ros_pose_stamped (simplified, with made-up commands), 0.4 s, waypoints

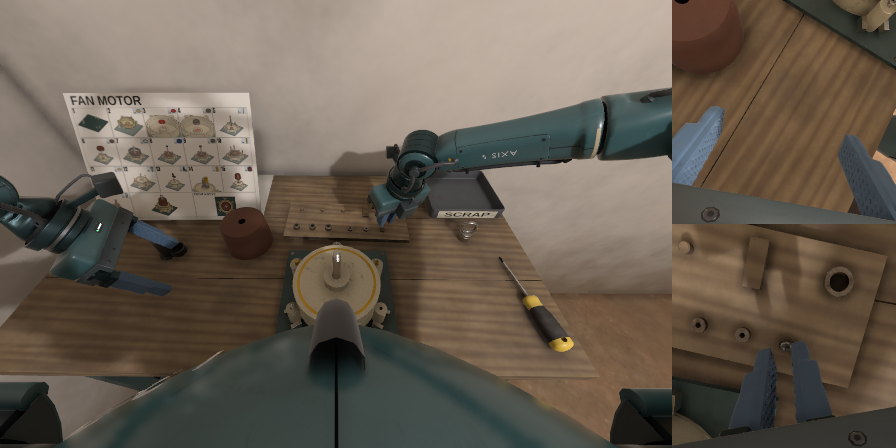R 503 -116 60, 22 9 -97, 39 -92 0, 14. L 335 290 131, 14 -49 -86, -95 -30 2, 88. Base. Head 0 49. Camera 108 0 491, 66 0 -75, 0 -100 0
right_pose: {position: {x: 0.5034, y: -0.1160, z: 0.0596}, orientation: {x: -0.973, y: -0.199, z: -0.116, w: 0.022}}
right_gripper: {position: 0.0137}
left_pose: {position: {x: 0.3349, y: 0.2899, z: 0.1309}, orientation: {x: 0.780, y: -0.569, z: 0.207, w: 0.162}}
left_gripper: {position: 0.0877}
base: {forward: 0.0000, left: 0.0000, turn_left: 0.000}
head: {pan: 0.001, tilt: 0.849}

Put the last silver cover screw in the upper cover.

right_pose: {position: {x: 0.5024, y: -0.1166, z: 0.0349}, orientation: {x: -0.972, y: -0.199, z: -0.120, w: 0.022}}
right_gripper: {position: 0.0235}
left_pose: {position: {x: 0.3349, y: 0.2898, z: 0.1309}, orientation: {x: 0.780, y: -0.569, z: 0.207, w: 0.162}}
base: {forward: -0.0001, left: -0.0001, turn_left: 0.000}
